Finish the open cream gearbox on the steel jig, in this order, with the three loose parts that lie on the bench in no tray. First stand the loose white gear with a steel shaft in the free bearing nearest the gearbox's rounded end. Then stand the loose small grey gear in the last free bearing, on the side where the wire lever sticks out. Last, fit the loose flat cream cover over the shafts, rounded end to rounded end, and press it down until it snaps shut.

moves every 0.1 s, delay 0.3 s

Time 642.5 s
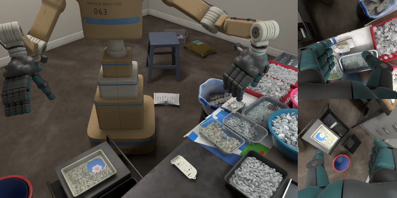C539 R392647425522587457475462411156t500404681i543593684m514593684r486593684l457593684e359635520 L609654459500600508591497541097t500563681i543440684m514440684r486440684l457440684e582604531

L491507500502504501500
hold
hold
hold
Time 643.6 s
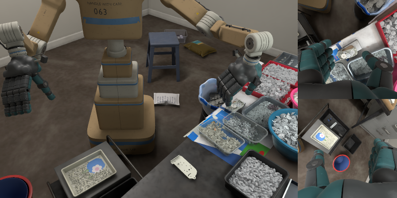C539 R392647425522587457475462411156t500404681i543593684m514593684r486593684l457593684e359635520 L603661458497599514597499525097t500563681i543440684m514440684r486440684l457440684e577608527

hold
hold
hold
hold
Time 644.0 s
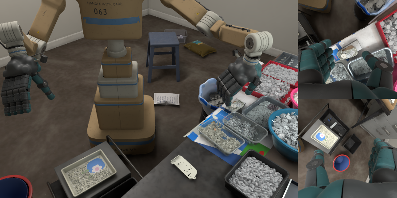C539 R392646426522587457475462411156t500404681i543593684m514593684r486593684l457593684e359635520 L603661458497599514597499525097t500563681i543440684m514440684r486440684l457440684e577608527

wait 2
L499505502
L499512503
L498516504
L499516503
L499514503
L499511502
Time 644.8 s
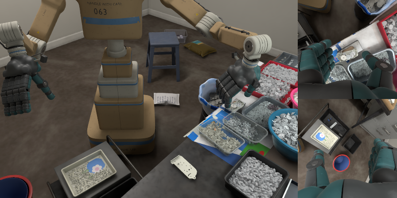C539 R392646426522587457475462411156t500404681i543593684m514593684r486593684l457593684e359635520 L603665458497599514597499525097t500563681i543440684m514440684r486440684l457440684e577609527

L499506501
hold
hold
hold
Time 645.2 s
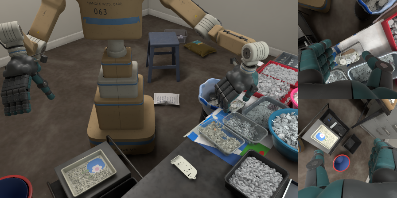C539 R392646426522587457475462411156t500404681i543593684m514593684r486593684l457593684e359635520 L603671458497599514597499525097t500563681i543440684m514440684r486440684l457440684e576612528

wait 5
L498498502
L497499502
L497500502
L498500501
hold
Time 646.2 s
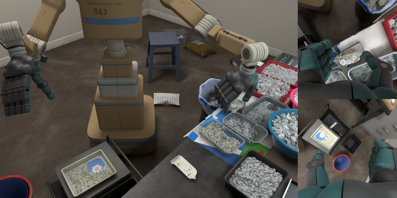C539 R392646426522587457475462411156t500404681i543593684m514593684r486593684l457593684e359635520 L602672458497599513597499525097t500563681i543440684m514440684r486440684l457440684e575613528

hold
L498498502
hold
L499498502
hold
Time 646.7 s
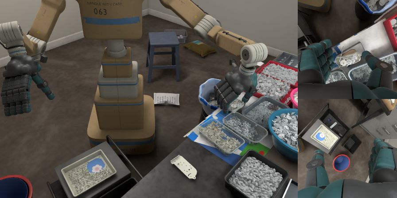C539 R392646426522587457475462411156t500404681i543593684m514593684r486593684l457593684e359635520 L602672458497599514597499525097t500563681i543440684m514440684r486440684l457440684e575613528

Lt500498500i500502500m500502500r500502500l500502500
Lt500492500i500508500m500508500r500508500l500508500
Lt500488500i500512500m500512500r500512500l500512500
Lt500488500i500512500m500512500r500512500l500512500
Lt500498500i500501500m500501500r500501500l500501500
Lt500496500i500499500m500499500r500499500l500499500
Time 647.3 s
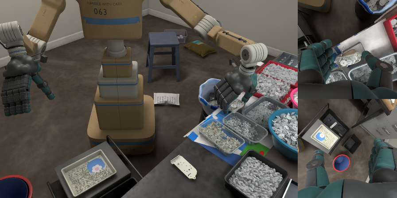C539 R392646426522587457475462411156t500404681i543593684m514593684r486593684l457593684e359635520 L602673458497599514597499525094t500561681i543442684m514442684r486442684l457442684e575613528

Lt500495500
Lt500494500i500502500m500502500r500502500l500502500
hold
Lr500503500l500503500
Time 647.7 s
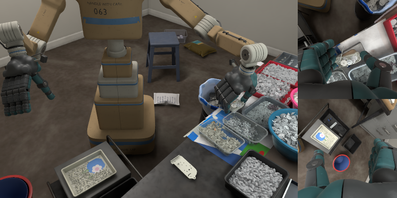C539 R392646426522587457475462411156t500404681i543593684m514593684r486593684l457593684e359635520 L602673458497599514597499525083t500556681i543448684m514448684r486448684l457448684e575613528

hold
hold
hold
hold
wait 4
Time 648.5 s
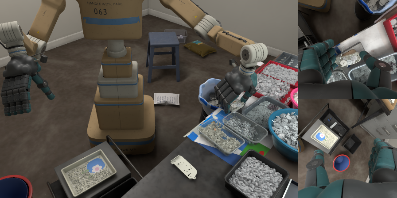C539 R392646426522587457475462411156t500404681i543593684m514593684r486593684l457593684e359635520 L602673458497599514597499525081t500555681i543448684m514448684r486448684l457448684e575613528

hold
hold
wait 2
L498497501
hold
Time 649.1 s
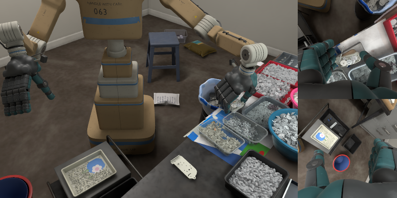C539 R392646426522587457475462411156t500404681i543593684m514593684r486593684l457593684e359635520 L602673458497599514597499525081t500555681i543448684m514448684r486448684l457448684e575613528

hold
hold
hold
hold
hold
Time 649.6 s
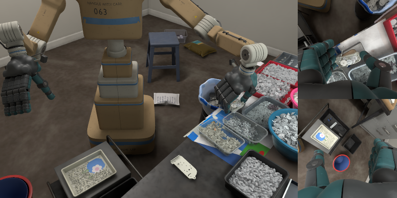C539 R392646426522587457475462411156t500404681i543593684m514593684r486593684l457593684e359635520 L602672458497599514597499525081t500555681i543448684m514448684r486448684l457448684e575613528

hold
Lt500493499i500503499m500503499
Lt500489498i500505499m500505499r500505499l500505499
Lt500487498r500506499l500506499
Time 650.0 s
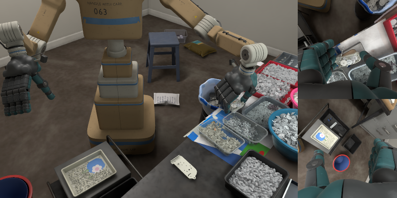C539 R392646426522587457475462411156t500404681i543593684m514593684r486593684l457593684e359635520 L602672458497599514597499525081t500555681i543448684m514448684r486448684l457448684e575613528

Lt500486499i500506500m500506500
Lr500506500l500506500
hold
hold
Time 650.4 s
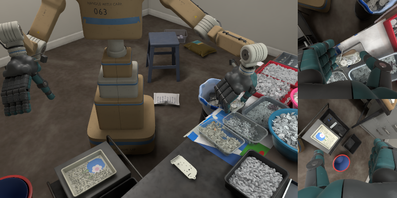C539 R392646426522587457475462411156t500404681i543593684m514593684r486593684l457593684e359635520 L602672458497599514597499525080t500555680i543449683m514449683r486449683l457449683e575613528

hold
hold
L499496501
hold
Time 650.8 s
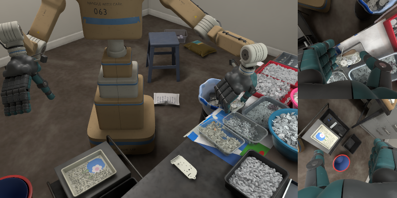C539 R392646426522587457475462411156t500404681i543593684m514593684r486593684l457593684e359635520 L602672458497599514597499525079t500555680i543450684m514450684r486449684l457450684e575613528

L499495502
L498495502
L499495502
L499496502
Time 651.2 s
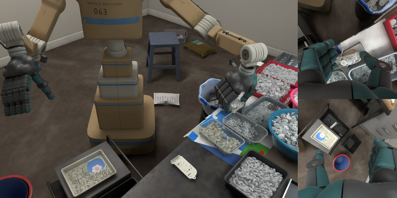C539 R392646426522587457475462411156t500404681i543593684m514593684r486593684l457593684e359635520 L602672458497599514597499525079t500555680i543450684m514450684r486449684l457450684e575613528

L499495502
L499495502
L499494502
L499494501
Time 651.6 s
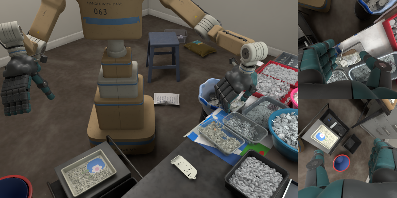C539 R392646426522587457475462411156t500404681i543593684m514593684r486593684l457593684e359635520 L602671458497599513597499525079t500555680i543449684m514449684r486449684l457449684e575613528

L499495501
L499496502
L499496502
hold
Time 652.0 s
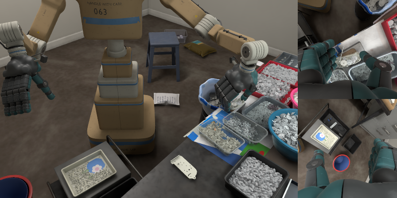C539 R392646426522587457475462411156t500404681i543593684m514593684r486593684l457593684e359635520 L602670458497599513597499525079t500555680i543449684m514449684r486449684l457449684e576612528

hold
hold
hold
hold
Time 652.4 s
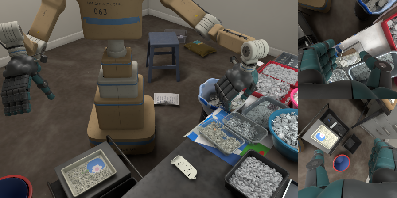C539 R392646426522587457475462411156t500404681i543593684m514593684r486593684l457593684e359635520 L602669458497599513597499525079t500555680i543449684m514449684r486449684l457449684e576612528

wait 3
L498493501499500500500
L497489501498500499500
L497483501498500498500
L497480500497499498500
L494478495495499497500
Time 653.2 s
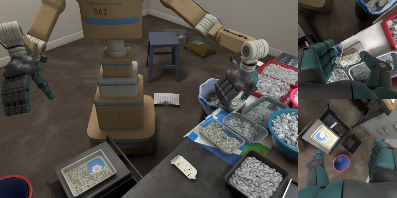C539 R392646426522587457475462411156t500404681i543593684m514593684r486593684l457593684e359635520 L602668458497599513597500525079t500555680i543449684m514449684r486449684l457449684e576612528

L491479490493500496500
L488482486492500495500
L488487483491499495500
L487490482491499495500
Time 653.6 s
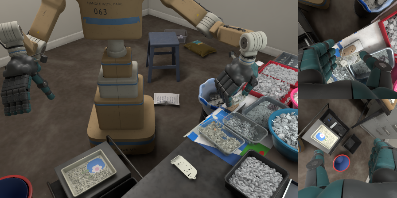C539 R392646426522587457475462411156t500404681i543593684m514593684r486593684l457593684e359635520 L600661457501600508597497526079t500555680i543449684m514449684r486449684l457449684e579611531

L487491481491499495500
L485493480491499495500
L485493480491500494500
L485494480491500494500
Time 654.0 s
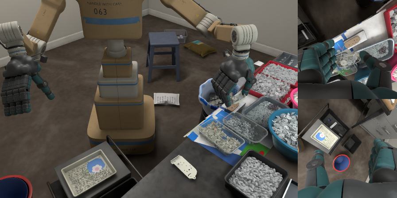C539 R392646426522587457475462411156t500404681i543593684m514593684r486593684l457593684e359635520 L596655449509599495596493527079t500555680i543449684m514449684r486449684l457449684e578613532

L484495479491499495500
L484496479491499495500
L483495479491500494500
L483496479492499494500
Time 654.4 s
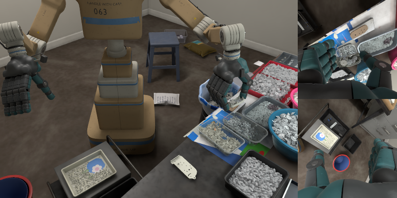C539 R392646426522587457475462411156t500404681i543593684m514593684r486593684l457593684e359635520 L590653439517597482595488529079t500555680i543449684m514449684r486449684l457449684e574617530

L482497479492499495500
L482498479492500495500
L482498479492500495500
L482499479493499495500
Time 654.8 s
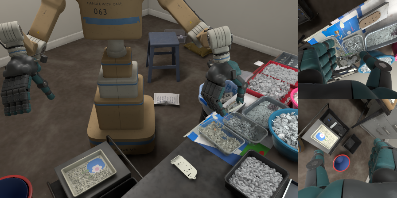C539 R392646426522587457475462411156t500404681i543593684m514593684r486593684l457593684e359635520 L583652429526592471593484533079t500555680i543449684m514449684r486449684l457449684e567622526

L482500480493499495500
L482500480492500495500
L482499480492500495500
L482500479493500495500
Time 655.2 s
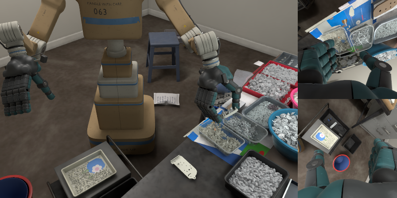C539 R392646426522587457475462411156t500404681i543593684m514593684r486593684l457593684e359635520 L576652419532586462592481536079t500555680i543449684m514449684r486449684l457449684e558626522

L482501479493500495500
L482502480493500495500
L482502480492500495500
L483502480492500495500
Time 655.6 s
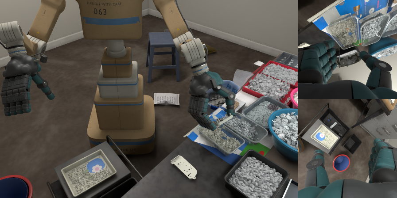C539 R392646426522587457475462411156t500404681i543593684m514593684r486593684l457593684e359635520 L568653409539579453590479538079t500555680i543449684m514449684r486449684l457449684e548630518

L483504480493500495500
L483504480493501495500
L483503481493501495500
L485502484494501496500
